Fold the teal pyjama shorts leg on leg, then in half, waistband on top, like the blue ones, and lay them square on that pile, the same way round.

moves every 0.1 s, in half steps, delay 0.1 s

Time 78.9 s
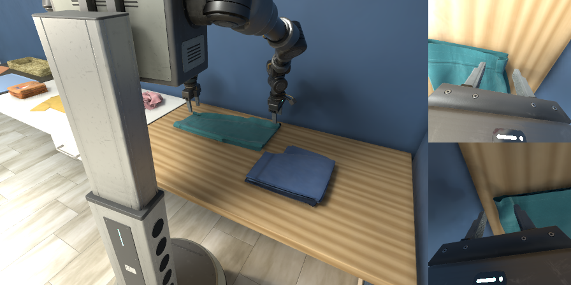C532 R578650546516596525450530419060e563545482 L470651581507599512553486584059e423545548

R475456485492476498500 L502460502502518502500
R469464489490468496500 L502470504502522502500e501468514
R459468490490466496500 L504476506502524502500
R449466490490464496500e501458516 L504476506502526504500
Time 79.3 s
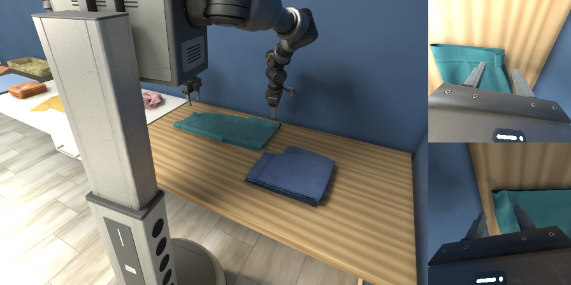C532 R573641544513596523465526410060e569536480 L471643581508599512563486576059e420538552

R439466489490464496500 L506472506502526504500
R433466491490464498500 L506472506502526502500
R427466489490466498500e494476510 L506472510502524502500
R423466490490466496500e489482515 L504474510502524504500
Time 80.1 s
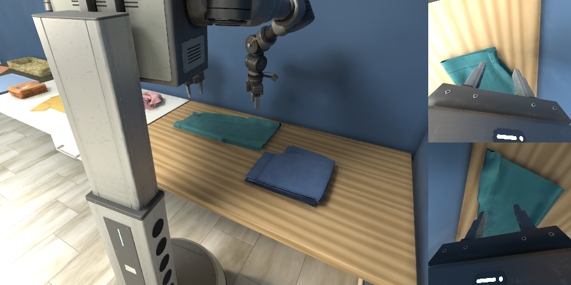C532 R546629540509598515512514402060e566524486 L473633585508599513585487550059e423528554

R419484490492464498500 L506484508502524504500
R423490490492466498500 L506486508504524504500
R428494491494464500500 L506486506504522504500e502494500
R430494491494464500500 L504488504502522504500e502496500
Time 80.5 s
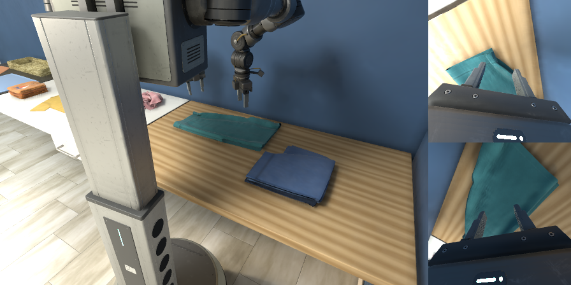C532 R531626538507599512535508407060e559521492 L475630586508599513593488535059e424525554

R428494491494464500500 L502490504502520504500
R426494494494464500500 L502488506502520506500
R424496494494464500500 L504488506502520506500
R422496494496464500500e451490524 L504488506502522504500
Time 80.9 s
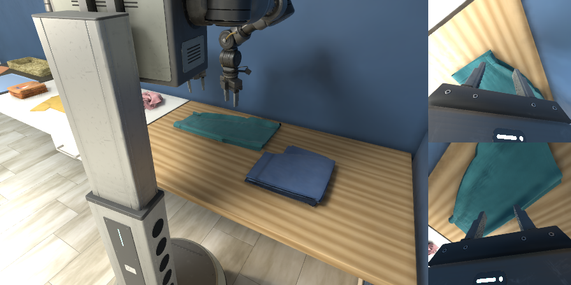C532 R517625536504599509556505418060e552520497 L475628587507599514597490522059e425524553

R422496492496464500500e445490527 L504490504502522504500e502502500
R418496492494464500500 L502492504504520504500
R416498492494464500500 L502494504502520506500
R414498494494464500500 L502492506502520506500
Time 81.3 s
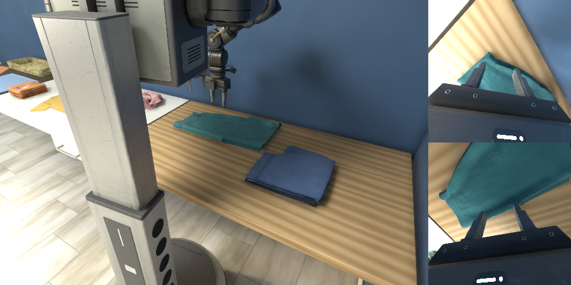C532 R501625535502600506575502434060e541519502 L476626588506599515599493508059e426524553

R414498494496464500500 L504492506502520504500
R412498492494462502500 L504492504504520504500
R410498492494464500500e433512513 L502494504504522504500e502502500
R410498492494464500500e432516509 L504494504502522506500
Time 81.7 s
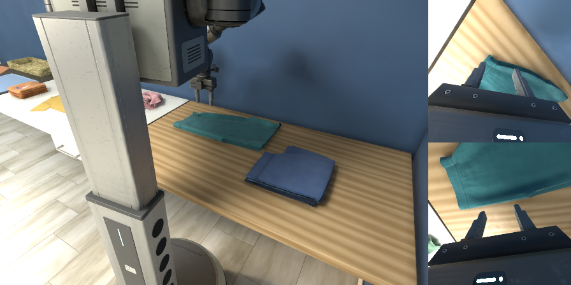C532 R485624534501600503589501454060e528519506 L477625589505599516600496494059e428522552

R416498494496468500500e440526505 L502496504502518504500
R426498496498472500500e446522503 L504498504502516504500
R444500495498478500500 L502498504502512502500
R460500496498484500500 L502498502500510502500
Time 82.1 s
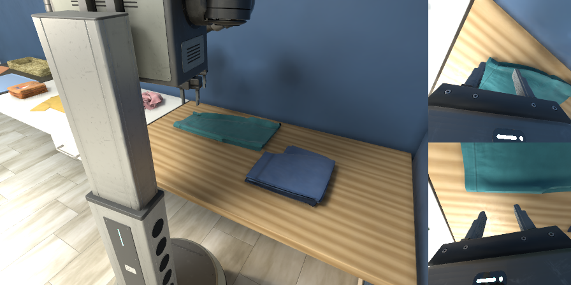C532 R469624533500600501596500473060e516523507 L477624590504599517598499481059e429522552

R478500499498492500500e482510499
hold
hold
hold
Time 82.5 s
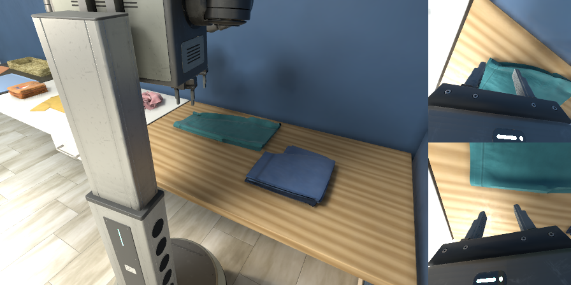C532 R465624532500600500598500479060e511525507 L477624590504599517598500478059e430522552

L502500498
hold
hold
L500500498
hold
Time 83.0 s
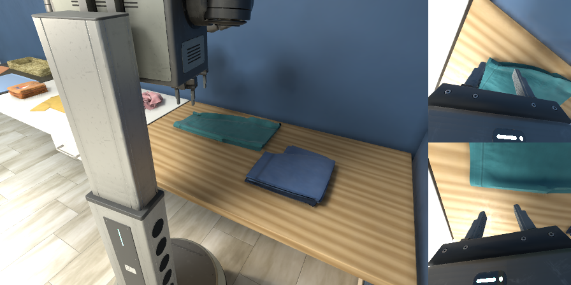C532 R465624532500600500598500478060e511525507 L477624590504599517598500478059e430522552

L502500498
hold
hold
hold
B500500496
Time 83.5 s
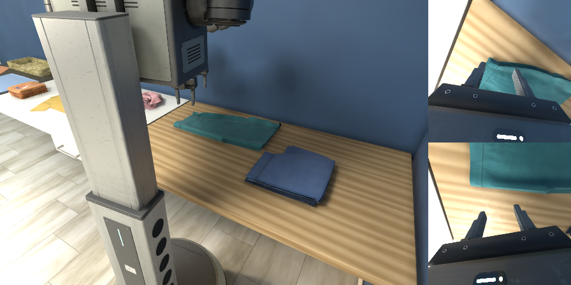C532 R465624532500600500598500478060e511525507 L478624590504599517598500479059e430522552

B500500484
B500500466
R504500498 L506500498 B500500450
B500500439
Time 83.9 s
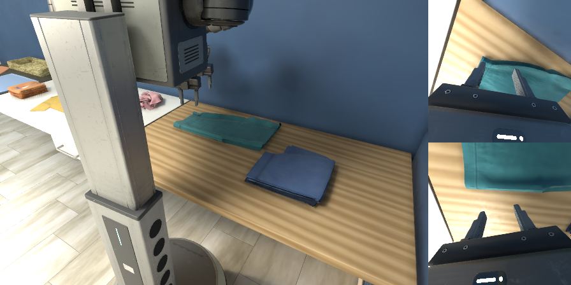C532 R471624531501600500596499472060e515525504 L488624587506599516596499472059e436522552

R508500496 B500500433
L502498498 B500500433
B500500439
B500500448
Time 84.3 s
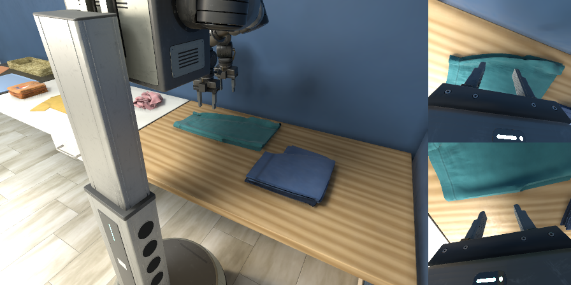C532 R492624522500600500589500454060e529525488 L519624575508599515589500454059e460522550

R496498502 B500500463
B500500480
R496500502 L496500502
R494500502 L494500504
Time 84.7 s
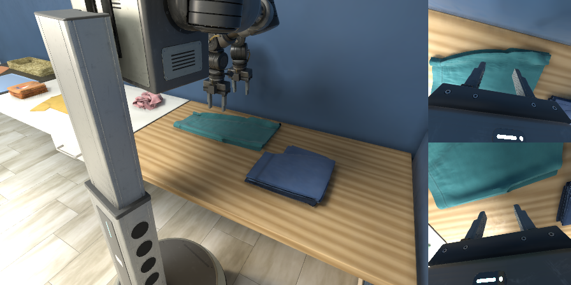C532 R501624517500600500584500446060e536525478 L533624566509599514584500446059e475522547

hold
hold
hold
hold
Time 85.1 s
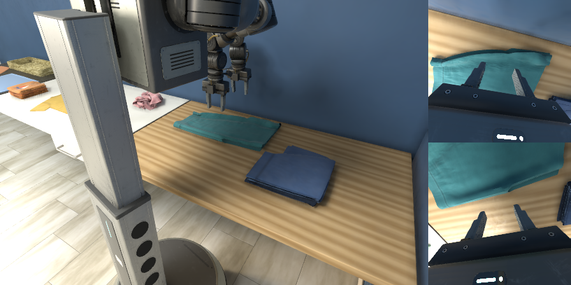C532 R500624517500600500584500446060e535525478 L532624567510599514584499446059e474522548

hold
hold
hold
R500504500 L500504500
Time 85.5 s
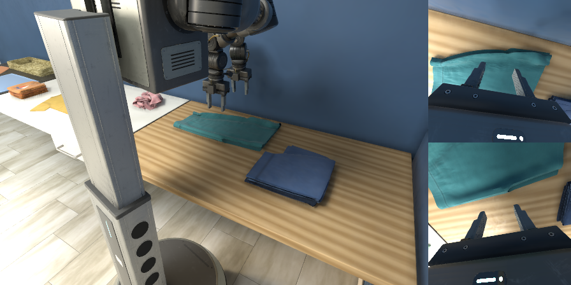C532 R500624517500600500584500446060e535525478 L532624567510599514584500446059e474522548

R500518500e500518500 L500518498e500518500
R500536498e500536500 L500536498e500536500
R500552498e500550500 L500552500e500550500
R500558500e498556500 L500558502e502556498
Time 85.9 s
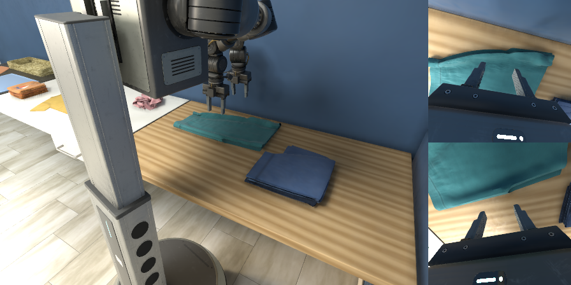C532 R500629517500600500584500446060e535528478 L532629567509599514584500446059e474525547

R500558502e498556500 L500558500e502556498
R500552500e500552500 L500552500e500554500
R500548498e500550500 L500548500e500550500
R500544498e500546500 L500544500e500544500
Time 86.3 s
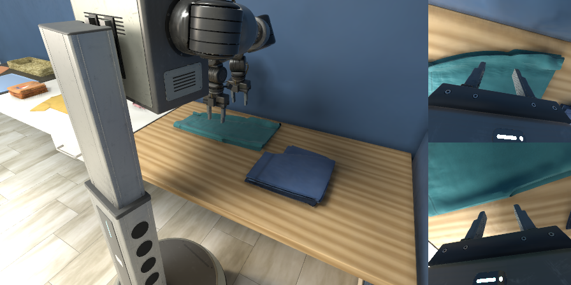C532 R500640517500600500584500446060e535539478 L532640567509599514584500446059e475536547

R500534500e502538500 L500532500e498536504
L500514500
hold
hold
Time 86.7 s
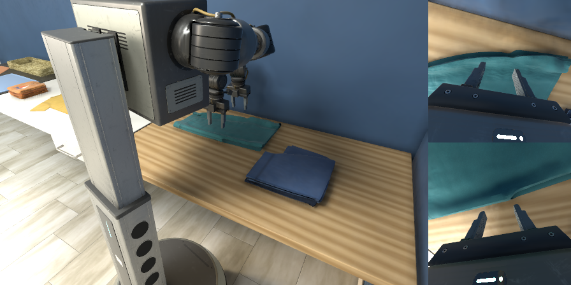C532 R500645517500600500584500446060e535546478 L532645567510599514584499446059e474543548

hold
hold
R500502500 L502504500
R502508504 L502510500
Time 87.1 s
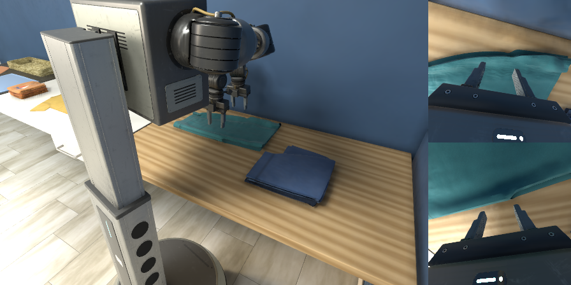C532 R500645517500600500584500446060e535546478 L532645567510599514584500446059e474543548

R506516508 L502516500
R511528514e492528498 L500526502e502532492
R511536516e488540497 L502536504
R509544514e486546495 L500546504
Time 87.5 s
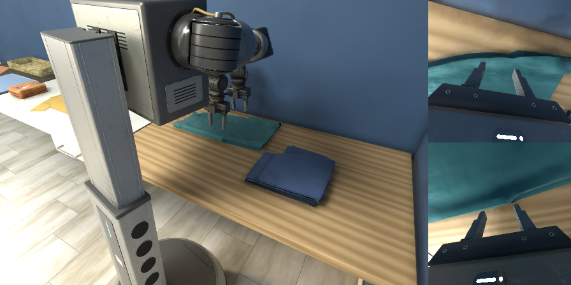C532 R502649519500600500584500446060e534548478 L532649567509599514584500446059e475546546

R506546510 L502546502502500500500
R502548504 L500546500
R500544500502498500500e488540493 L500544500
R500538498e492538490 L500536500
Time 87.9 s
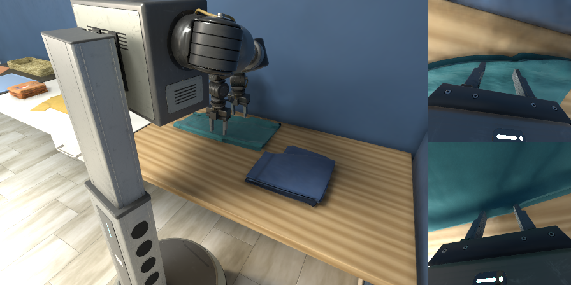C532 R503658521500600499584500446060e531556477 L533658568509599515584500446059e476554542

R502528500 L500528498e503536478
R502516500
L500506500
hold
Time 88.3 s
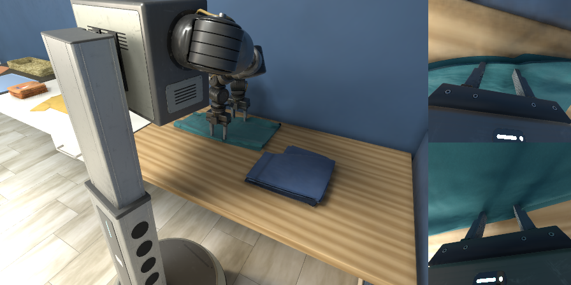C532 R503663521500600500585500447060e529561476 L533662568509598515584500446059e477561538

hold
R500500500
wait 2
L500502502
hold
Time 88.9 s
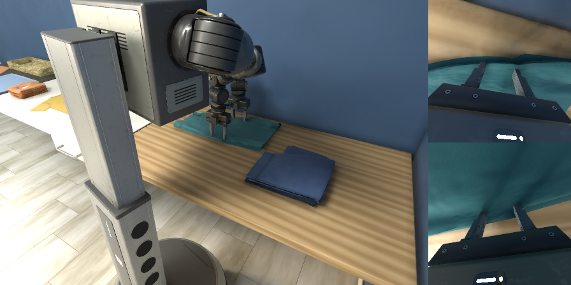C532 R503663521500600500585500447060e529561476 L533662568509598515584500446059e477561537

hold
hold
R500504500 L498504502
R500508500 L498508502
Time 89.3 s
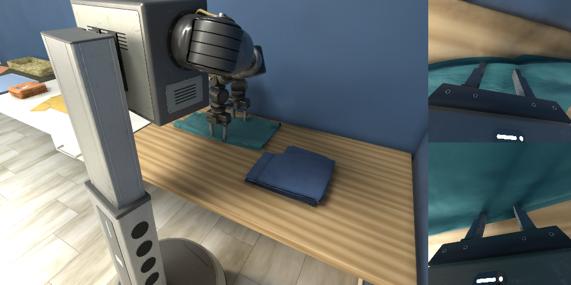C532 R503663521500600500585500447060e529561476 L533662568509598515584500446059e477561537

R500512500 L500512500
R500512498 L500510498
Re498514496
hold
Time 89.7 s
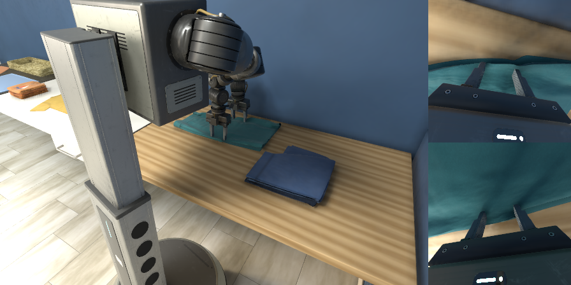C532 R503664521500600500585500447060e528562476 L533664568509598515584500446059e478563535

hold
R500506498
hold
R500506498500502502497 L500506498500500500497
L500506498500500500496
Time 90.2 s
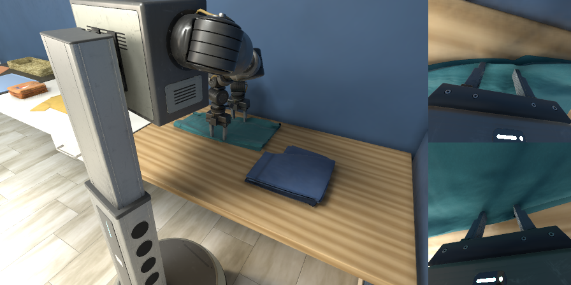C532 R503664521500600500585500447060e528563476 L533664568510598515584500446059e478563535

R500506498498500500497 L500506498500500500508
L498506500498500500497
R500506500500500500497
L498506500500500502497
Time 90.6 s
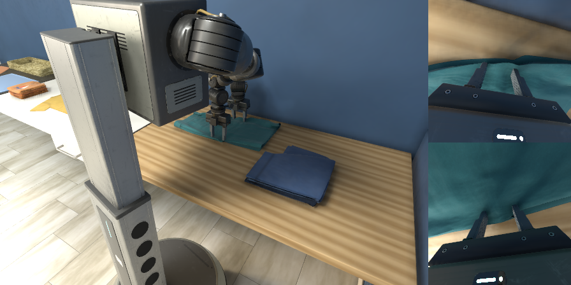C532 R503664521500600500585500447052e528563476 L533664568510598515584500446053e478563536

R500506498500500502497
L500506498500500500497
R502506500500500500497
L500506500500500500497
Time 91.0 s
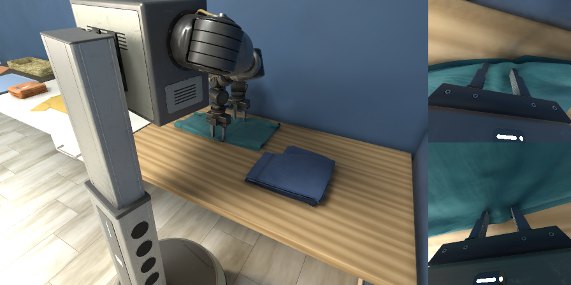C532 R503664521500600500585500447047e529564475 L533664568510598515585500447047e478563535

R500504500500500500497
L500506498500500500497
R502506500498500500497
L498506500498500500497
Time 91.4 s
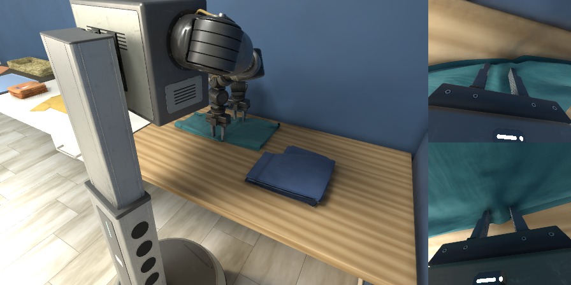C532 R503664521500600500585500447041e529564475 L533664568510598515585500447042e478563535

R500504500500500500497
L498506500500500502497
R502506500500500500497
L500506498500500500497
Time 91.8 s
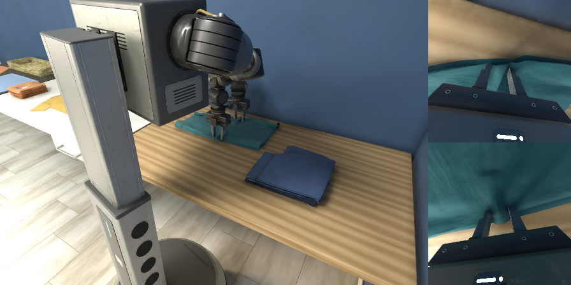C532 R503664521500600500585500447036e528564475 L533664568509598515585500447036e478563535

R500504500500500500497
L498506500500500500497
R502506500500500500497
L500506500500500502497
